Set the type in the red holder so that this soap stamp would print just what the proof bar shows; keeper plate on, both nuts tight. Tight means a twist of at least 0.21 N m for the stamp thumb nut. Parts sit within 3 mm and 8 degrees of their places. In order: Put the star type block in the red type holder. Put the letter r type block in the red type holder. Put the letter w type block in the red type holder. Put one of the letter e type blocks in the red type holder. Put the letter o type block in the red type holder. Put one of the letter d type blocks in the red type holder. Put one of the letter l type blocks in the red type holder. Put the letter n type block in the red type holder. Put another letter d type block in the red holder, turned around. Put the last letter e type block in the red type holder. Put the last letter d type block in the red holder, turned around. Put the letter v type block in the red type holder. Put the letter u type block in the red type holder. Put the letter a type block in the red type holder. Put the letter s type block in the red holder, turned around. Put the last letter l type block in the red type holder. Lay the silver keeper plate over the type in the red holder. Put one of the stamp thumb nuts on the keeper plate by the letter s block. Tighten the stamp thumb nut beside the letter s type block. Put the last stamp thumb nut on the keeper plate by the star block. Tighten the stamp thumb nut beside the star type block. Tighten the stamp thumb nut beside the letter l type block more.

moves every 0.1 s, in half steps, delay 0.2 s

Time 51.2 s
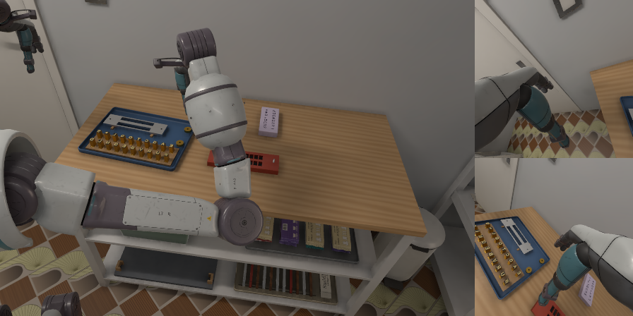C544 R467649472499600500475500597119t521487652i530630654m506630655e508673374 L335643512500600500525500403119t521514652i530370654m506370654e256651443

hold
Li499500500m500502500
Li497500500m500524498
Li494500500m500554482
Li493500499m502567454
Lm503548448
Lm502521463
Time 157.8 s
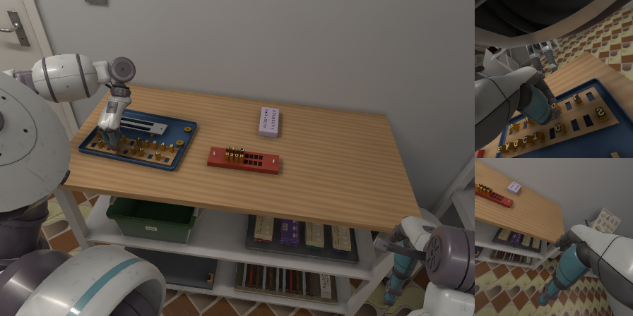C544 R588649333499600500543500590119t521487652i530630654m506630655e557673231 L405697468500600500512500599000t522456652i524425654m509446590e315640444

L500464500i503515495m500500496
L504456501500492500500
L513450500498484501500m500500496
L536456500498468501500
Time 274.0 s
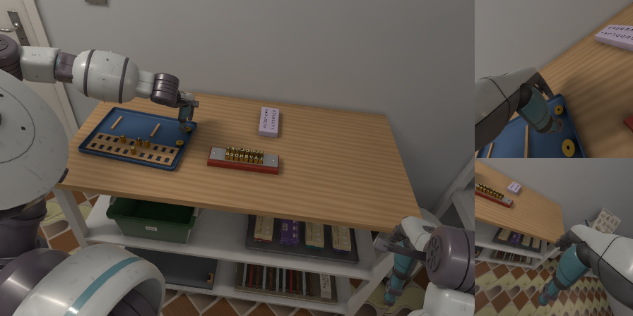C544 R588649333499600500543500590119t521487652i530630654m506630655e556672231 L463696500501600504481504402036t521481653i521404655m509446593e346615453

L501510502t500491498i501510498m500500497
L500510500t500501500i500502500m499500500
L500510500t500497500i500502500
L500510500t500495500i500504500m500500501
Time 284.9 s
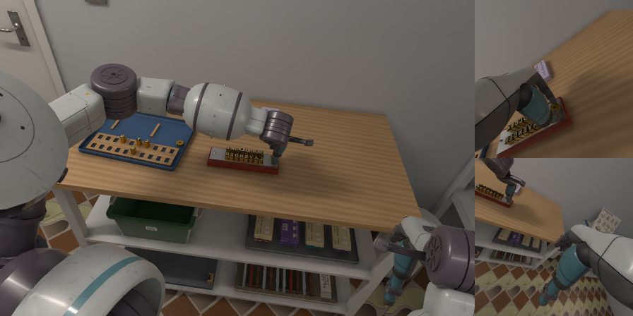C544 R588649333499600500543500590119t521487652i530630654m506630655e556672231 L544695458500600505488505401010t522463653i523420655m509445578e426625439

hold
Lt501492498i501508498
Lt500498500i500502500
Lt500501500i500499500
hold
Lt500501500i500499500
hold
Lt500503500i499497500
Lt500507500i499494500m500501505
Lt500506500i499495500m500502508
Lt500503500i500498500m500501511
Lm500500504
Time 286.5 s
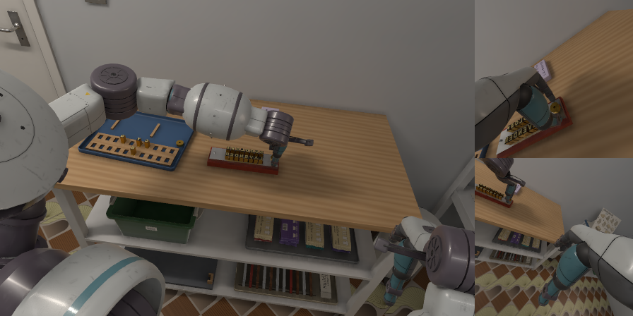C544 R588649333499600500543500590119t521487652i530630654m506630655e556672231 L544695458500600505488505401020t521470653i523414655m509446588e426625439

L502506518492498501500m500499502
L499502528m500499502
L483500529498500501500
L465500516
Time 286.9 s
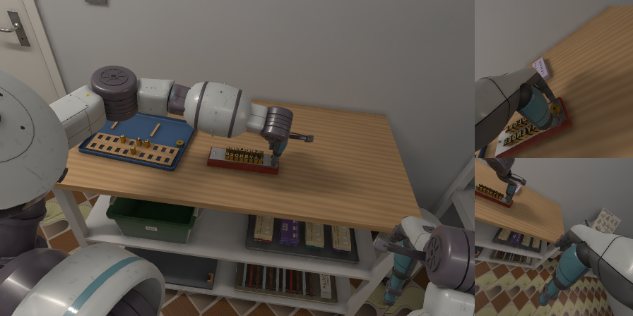C544 R588649333499600500543500590119t521487652i530630654m506630655e556672231 L544696461500600500489500401021t521471653i523414655m509446592e426626439

L465500472t499493499e472494516
L484500436t500492499e493492505
L516500443t500497500e519494489
L539498478t500501500e535498479
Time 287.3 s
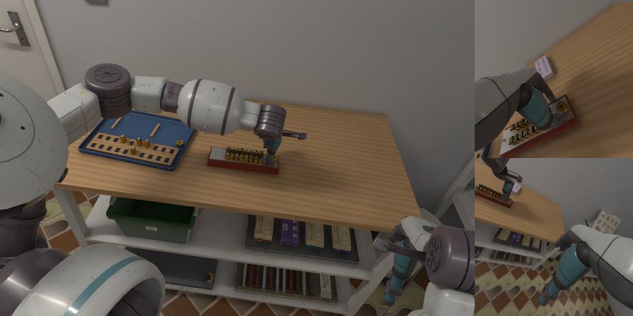C544 R587649333499600500543500590119t521487652i530630654m506630655e556672231 L539696459500600499489499401020t521471653i523414655m509446593e421626442

L552500490t500501500e546506473
L550502493t500501500i501507499e544530476
L537502527i501509499e526556484
L514502565i501508499e507554495
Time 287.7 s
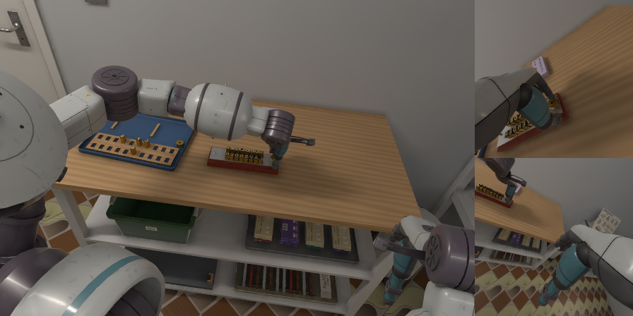C544 R588649333499600500543500590119t521487652i530630654m506630655e556672231 L546695455500600499489499401023t521470653i522407656m509445593e427626439

L484500557i500501500
L461502520i500499500
L450500507
L450502507502500499500t494497499i500499500
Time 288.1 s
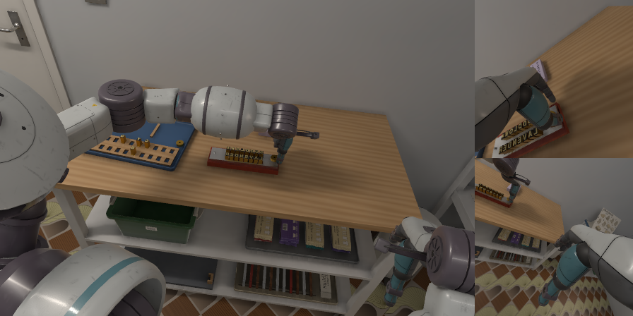C544 R588649333499600500543500590119t521487652i530630654m506630655e556672231 L548695462499600499489498401021t525472654i523416655m509446593e429634437

L463502473t493494499
L482502438t495492498e491498505
L515500446t499497500
L539498478t501500500
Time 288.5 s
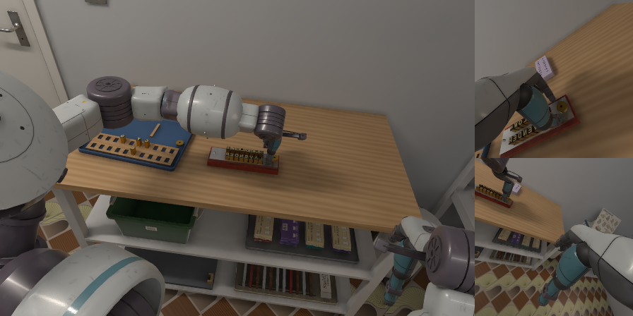C544 R587649333499600500543500590119t521487652i530630654m506630655e556672231 L539696459500600499489499401020t520471653i523414655m509445593e420635442

L551500488
L550502491t502501500
L538502529i501509499e528496482
L516500564i501509499e513494493
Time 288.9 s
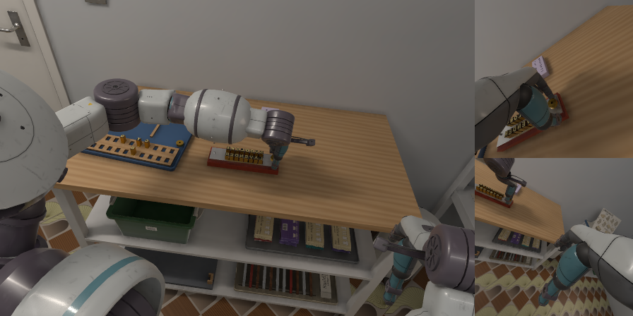C544 R588649333499600500543500590119t521487652i530630654m506630655e556672231 L546695454500600499489499401023t520470653i522407655m509445593e426635439

L484498557i500502500
L461502520i500499500
L450500509t498500500
L450500507t494497500
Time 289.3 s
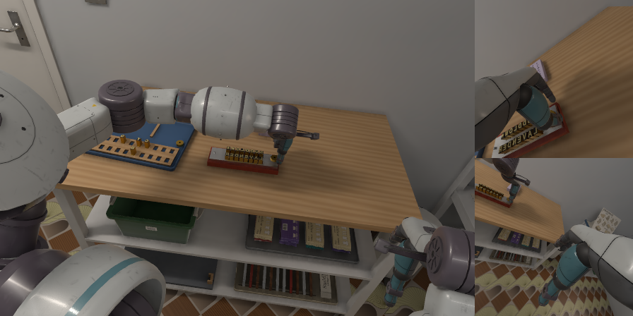C544 R588649333499600500543500590119t521487652i530630654m506630655e556672231 L548696462500600499489499401021t525472653i523416655m509445593e429635437

L461500473t493494499e468498518
L482502438t496492499e491496505
L517500445t500497499
L539500478t501500500
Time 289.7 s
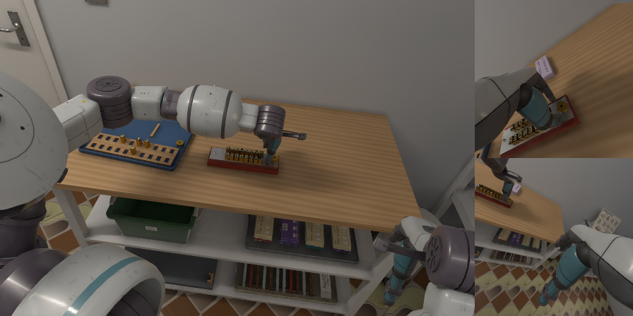C544 R587649333499600500543500590119t521487652i530630654m506630655e556672231 L539695459500600499489500401021t520471653i523414655m509445593e420635442

L552500490t502501500
L550502493i501507499
L538502529i501509499
L516500564i501508499e508496493
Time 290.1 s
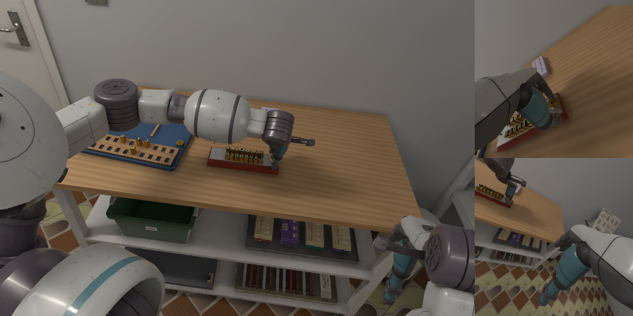C544 R588649334499600500543500590119t521487652i530630654m506630655e556672231 L546696455500600499489499401023t521470653i522407655m509445593e426635439

L483498555i500501500e479492512
L461498522i500499500
L450500509
L450500507t494497500
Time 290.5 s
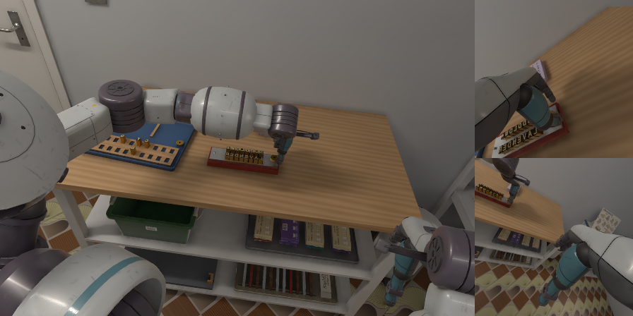C544 R588649333499600500543500590119t521487652i530630654m506630655e556672231 L548696462500600499489499401021t525472653i523415654m509445593e429635437

L461502473t493493499
L482502438t496492499e489498506
L510500445t500497499
L527498480t501500500
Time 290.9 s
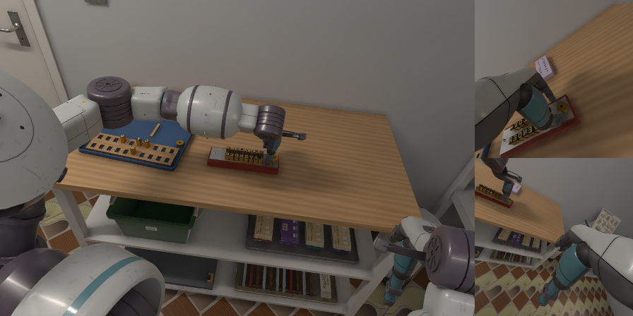C544 R587649333499600500543500590119t521487652i530630654m506630655e556672231 L539696459500600500489500401020t520471653i523414654m509445593e420635442

L523500500i500502500
Lt501501501i501505500
Lt501501500i501507499
Li501508499
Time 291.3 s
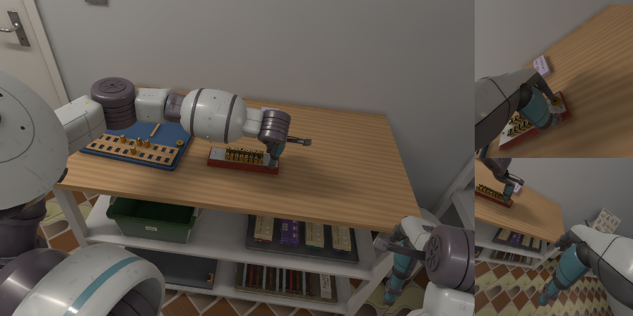C544 R588649333499600500543500590119t521487652i530630654m506630655e556672231 L542696455500600500489500401022t521469653i522408655m509445593e423635441

L508500493i501509499
L529502486i501510499
L547500490i502511499
L545502526i502513498e537496478
L520500563i502513498e510494492
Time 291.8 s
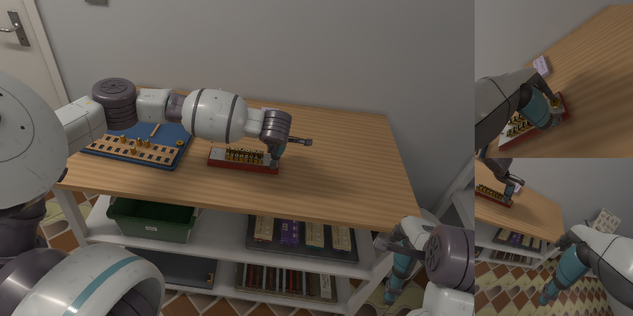C544 R587649333499600500543500590119t521487652i530630654m506630655e556672231 L543695455500600500489500401023t521470653i521407655m509445593e425635440

L483498555i500501500
L459500521i499495501
L450502509i499494501
L452500508t494497500
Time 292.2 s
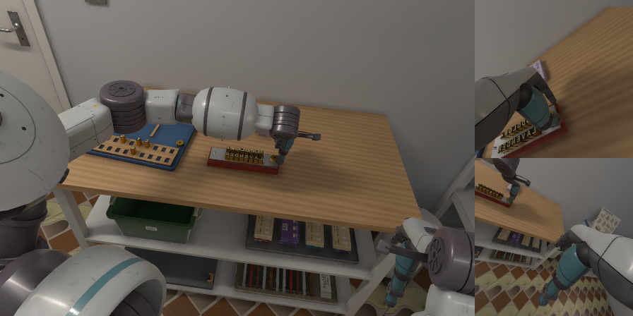C544 R588649333499600500543500590119t521487652i530630654m506630655e556672231 L549695462499600499489499401017t523471653i524420654m509445593e429635437

L463500473t494493499e466496518
L482502438t496492499i500499500e489496506
L515500446t500498500e522498490
L539500480e541500479
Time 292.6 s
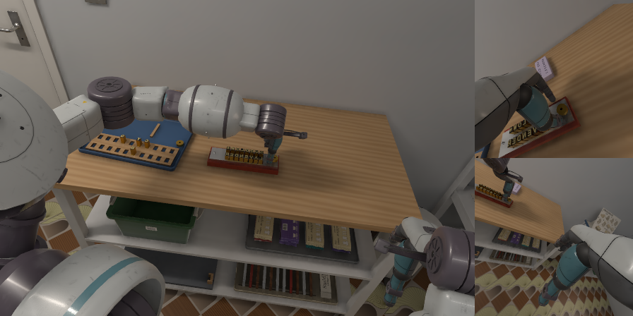C544 R588649333499600500543500590119t521487652i530630654m506630655e556672231 L539696461500600500489500401021t521472653i523415655m509445593e420635442

L552500490e548500473
L552502492t501501500i501506499e548500473
L538500529i501509499e529500481
L516500564i501509499e513500493
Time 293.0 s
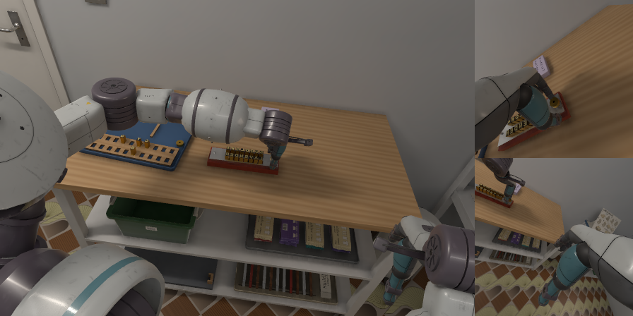C544 R588649333499600500543500590119t521487652i530630654m506630655e556672231 L544696455500600500489500401023t520470653i521407655m509445593e426635439

L484498557i500502500e479498512
L461502522i500499500e462500524
L449500512
L450502507t495496499
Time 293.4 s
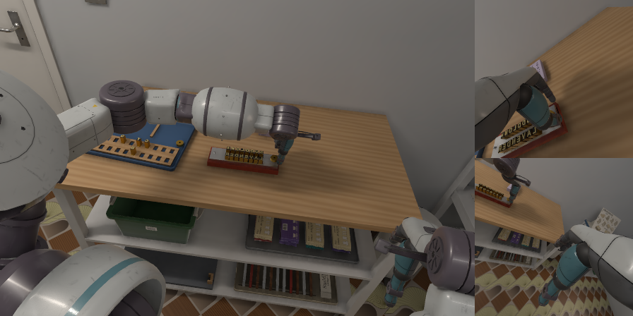C544 R588649333499600500543500590119t521487652i530630654m506630655e556672231 L548696462499600499489499401020t523471653i523416654m509445593e429635437

L463502473t494493499
L484502438t497492499e489500504
L515500446t500498500e518496490
L539500478t501500500
